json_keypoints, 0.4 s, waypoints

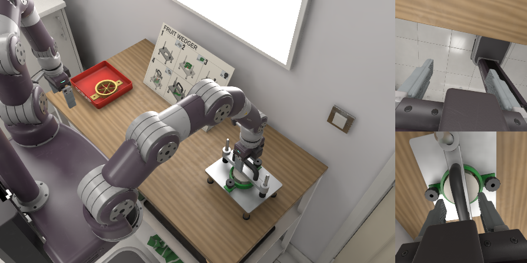R 540 -224 1070, 0 0 -100, -100 8 0, 57. L 239 398 1155, 0 1 -100, 0 -100 -1, 94. Base. Camera -87 -612 2129, 44 44 -78, 71 -70 0
{"right": {"points": [539.3, -223.9, 1190.2, 578.3, -227.4, 1070.3, 501.1, -220.9, 1070.0]}, "left": {"points": [238.2, 397.3, 1274.9, 238.6, 341.3, 1154.4, 238.7, 455.3, 1155.3]}, "base": [0.0, 0.0, 0.000]}

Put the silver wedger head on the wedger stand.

{"right": {"points": [538.5, -223.9, 1197.2, 579.1, -227.5, 1077.4, 499.0, -220.7, 1077.0]}, "left": {"points": [238.4, 397.3, 1274.8, 238.9, 341.3, 1154.3, 239.0, 455.3, 1155.3]}, "base": [0.1, 0.0, 0.000]}
